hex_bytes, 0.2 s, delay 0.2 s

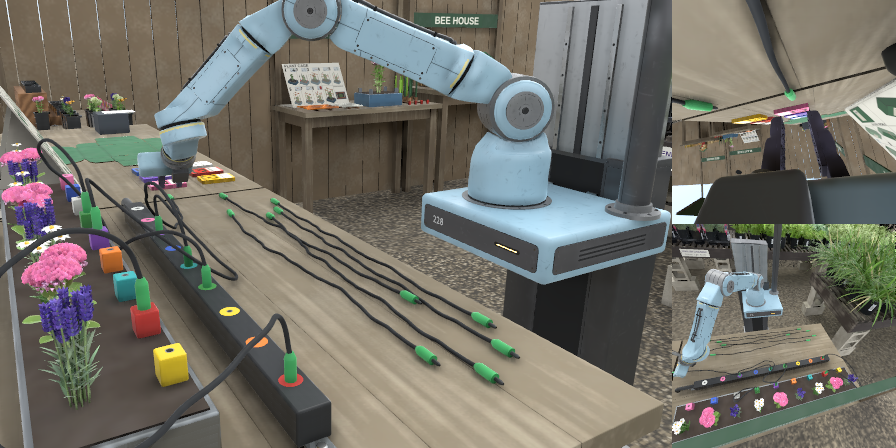R -346 299 1244, -27 72 64, -93 -1 -38, 24. Base. Camera 352, 0 30 95, 100 0 0

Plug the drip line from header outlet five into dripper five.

7D77F990E7857FE787AA4800800800
